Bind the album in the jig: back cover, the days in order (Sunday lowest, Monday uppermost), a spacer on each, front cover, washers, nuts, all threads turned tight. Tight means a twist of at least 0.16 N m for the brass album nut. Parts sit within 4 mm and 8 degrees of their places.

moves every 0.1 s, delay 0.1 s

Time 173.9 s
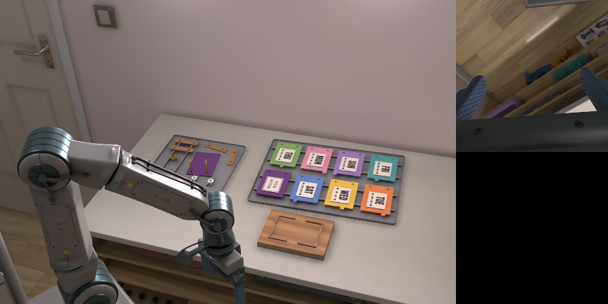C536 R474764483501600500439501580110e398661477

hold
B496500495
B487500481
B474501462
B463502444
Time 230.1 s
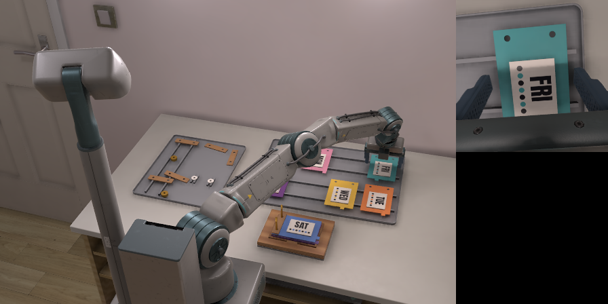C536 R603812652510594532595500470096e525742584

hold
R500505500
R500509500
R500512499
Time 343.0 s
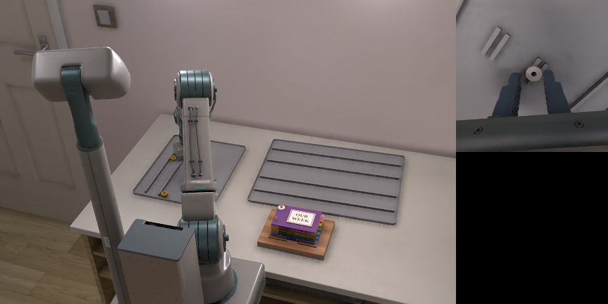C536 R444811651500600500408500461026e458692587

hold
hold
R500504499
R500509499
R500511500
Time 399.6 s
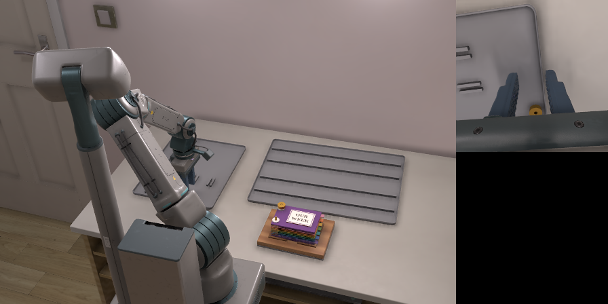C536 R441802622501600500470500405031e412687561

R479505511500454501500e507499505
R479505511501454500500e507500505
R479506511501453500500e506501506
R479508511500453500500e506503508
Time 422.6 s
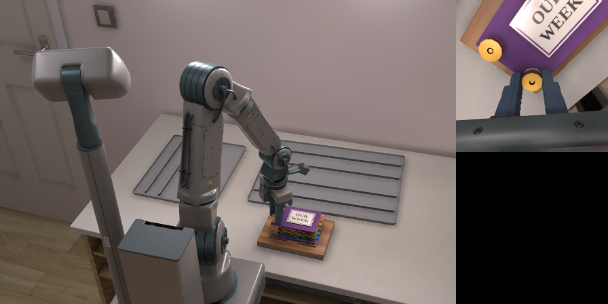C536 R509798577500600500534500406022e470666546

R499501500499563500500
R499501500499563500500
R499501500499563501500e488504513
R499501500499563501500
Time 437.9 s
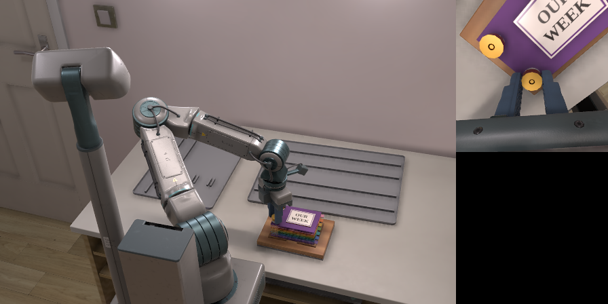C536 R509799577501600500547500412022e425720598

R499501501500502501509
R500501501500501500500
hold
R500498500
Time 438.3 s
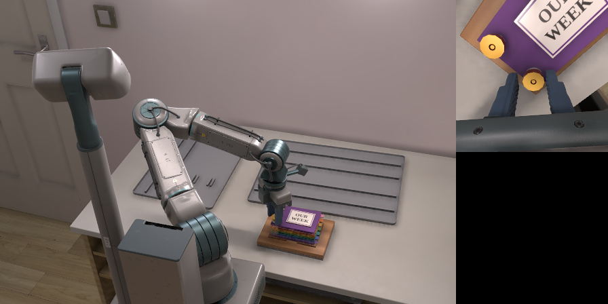C536 R508799577500600500546500411031e425721598

R500489500
R500478499
R500465499
R500457500e493483489
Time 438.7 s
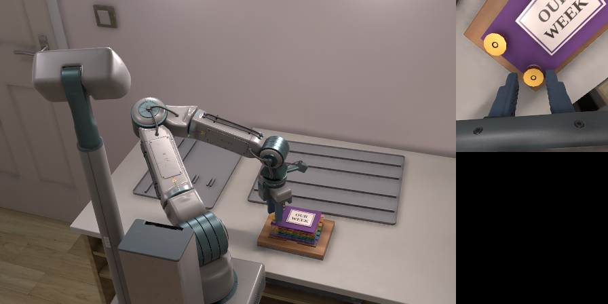C536 R508795577500600500546500411031e424719597

R500455500e494485490
R500459500
R500469500
R500480500
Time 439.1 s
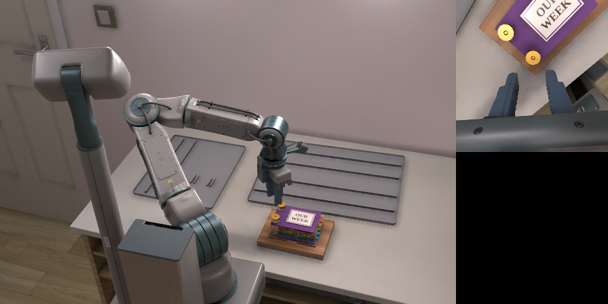C536 R508778577501600500546500411031e422712592

R500491500
hold
hold
hold
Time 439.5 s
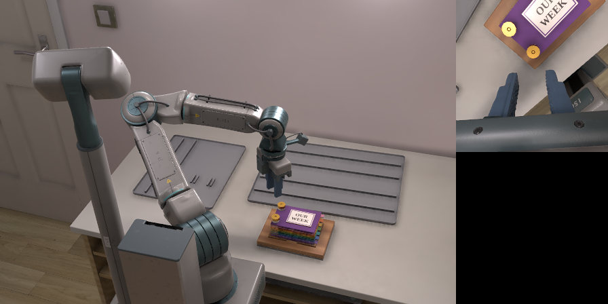C536 R508772577500600500546500411031e421710591

hold
hold
hold
hold
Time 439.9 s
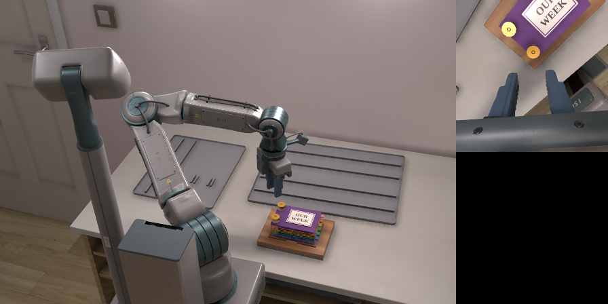C536 R508773577500600500546500411031e421710591

hold
hold
hold
hold
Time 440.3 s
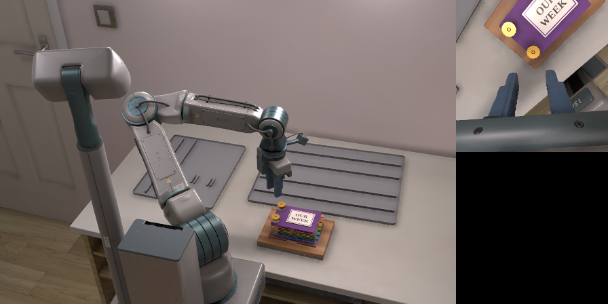C536 R508773577500600500546500411031e421710591

done
